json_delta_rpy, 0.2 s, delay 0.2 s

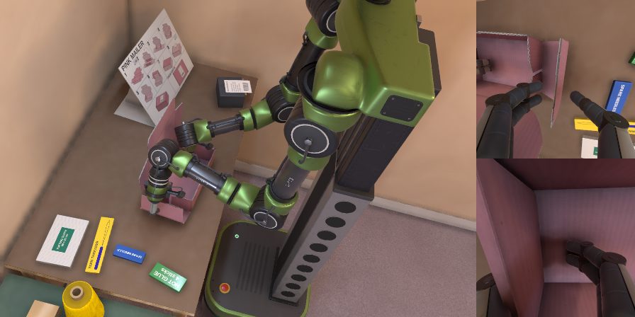R 418 -127 17, 0 -3 -100, 3 100 -3, 47, tips 0 -42 145, 12 24 144, -12 22 144. L 441 162 133, -2 -21 -98, 9 97 -21, 42, tips 0 31 145, 12 -28 147, -12 -28 147. Base. Camera 213 877 1372, 1 -62 -79, -97 -20 14

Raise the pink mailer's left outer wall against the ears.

{"right": {"grip": 0.44}, "left": {"position": {"x": 1.1, "y": 1.2, "z": -9.0}, "rotation": {"roll": -7.2, "pitch": 1.0, "yaw": -0.3}, "grip": 0.89, "thumb": {"thumb_x": 0.0, "thumb_y": 6.1, "thumb_z": 0.5}, "index": {"index_x": 0.0, "index_y": -8.3, "index_z": 0.5}, "middle": {"middle_x": 0.0, "middle_y": -7.8, "middle_z": -0.1}}}
